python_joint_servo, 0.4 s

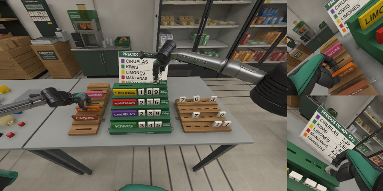R joints 95 19 -90 73 -121 64 -124, 645 -7 229, 6 3 -100, 99 10 7, 7, tips 15 35 124, 24 57 125, 7 56 126, -10 43 55, -22 42 50. L joints 55 87 -71 112 47 -41 53, 484 400 94, 8 0 -100, -99 -13 -8, 21, tips 14 -29 124, 24 -65 125, 7 -65 125, -10 -40 66, -21 -39 60. Torso joints 302. Base. Head 6 38. Camera 116 9 545, 74 8 -67, 11 -99 -1
right.servo_j([1.667, 0.327, -1.572, 1.277, -2.110, 1.124, -2.159])
right.gripper.move(0.007)
right.move_thumb(0.015, 0.035, 0.124)
right.move_index(0.024, 0.057, 0.125)
right.move_middle(0.007, 0.056, 0.126)
right.move_ring(-0.010, 0.043, 0.055)
right.move_little(-0.022, 0.042, 0.050)
left.servo_j([0.959, 1.516, -1.235, 1.947, 0.829, -0.712, 0.925])
left.gripper.move(0.021)
left.move_thumb(0.014, -0.029, 0.124)
left.move_index(0.024, -0.065, 0.125)
left.move_middle(0.007, -0.065, 0.125)
left.move_ring(-0.010, -0.040, 0.066)
left.move_little(-0.021, -0.039, 0.060)
torso.move(0.302)
base.move(0.000, 0.000, 0.000)
head.move(0.106, 0.662)

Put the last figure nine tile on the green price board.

right.servo_j([1.663, 0.327, -1.574, 1.279, -2.114, 1.120, -2.155])
right.gripper.move(0.000)
right.move_thumb(0.016, 0.050, 0.119)
right.move_index(0.023, 0.051, 0.123)
right.move_middle(0.006, 0.047, 0.121)
right.move_ring(-0.011, 0.043, 0.055)
right.move_little(-0.021, 0.041, 0.051)
left.servo_j([0.959, 1.516, -1.235, 1.948, 0.828, -0.713, 0.926])
left.gripper.move(0.022)
left.move_ring(-0.010, -0.040, 0.065)
